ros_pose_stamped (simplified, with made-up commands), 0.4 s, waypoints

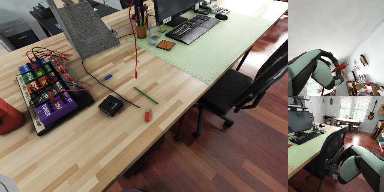R 496 -421 301, 27 58 -77, 91 -42 0, 0, tips 14 34 90, 16 44 91, 6 37 57. L 600 114 546, 19 -93 -30, -49 18 -85, 1, tips 15 -29 90, 19 -48 91, 5 -38 52. Base. Head 16 38. Camera 195 23 480, 59 22 -78, 27 -96 -7
right_pose: {position: {x: 0.4962, y: -0.4214, z: 0.3006}, orientation: {x: -0.792, y: -0.505, z: -0.289, w: 0.184}}
right_gripper: {position: 0.0000}
right_thumb: {thumb_x: 0.0145, thumb_y: 0.0340, thumb_z: 0.0898}
right_index: {index_x: 0.0159, index_y: 0.0436, index_z: 0.0911}
right_middle: {middle_x: 0.0058, middle_y: 0.0372, middle_z: 0.0565}
left_pose: {position: {x: 0.6002, y: 0.1142, z: 0.5457}, orientation: {x: 0.261, y: -0.763, z: 0.586, w: 0.076}}
left_gripper: {position: 0.0009}
left_thumb: {thumb_x: 0.0155, thumb_y: -0.0294, thumb_z: 0.0902}
left_index: {index_x: 0.0192, index_y: -0.0481, index_z: 0.0915}
left_middle: {middle_x: 0.0055, middle_y: -0.0379, middle_z: 0.0522}
base: {forward: 0.0000, left: 0.0000, turn_left: 0.000}
head: {pan: 0.281, tilt: 0.668}

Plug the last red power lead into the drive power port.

right_pose: {position: {x: 0.4962, y: -0.4213, z: 0.3006}, orientation: {x: -0.792, y: -0.505, z: -0.288, w: 0.184}}
right_thumb: {thumb_x: 0.0147, thumb_y: 0.0353, thumb_z: 0.0895}
right_index: {index_x: 0.0159, index_y: 0.0418, index_z: 0.0902}
right_middle: {middle_x: 0.0058, middle_y: 0.0372, middle_z: 0.0567}
left_pose: {position: {x: 0.5622, y: 0.1235, z: 0.5807}, orientation: {x: 0.231, y: -0.758, z: 0.607, w: 0.061}}
left_gripper: {position: 0.0000}
left_thumb: {thumb_x: 0.0173, thumb_y: -0.0394, thumb_z: 0.0857}
left_index: {index_x: 0.0174, index_y: -0.0391, index_z: 0.0859}
left_middle: {middle_x: 0.0055, middle_y: -0.0377, middle_z: 0.0523}
head: {pan: 0.279, tilt: 0.668}
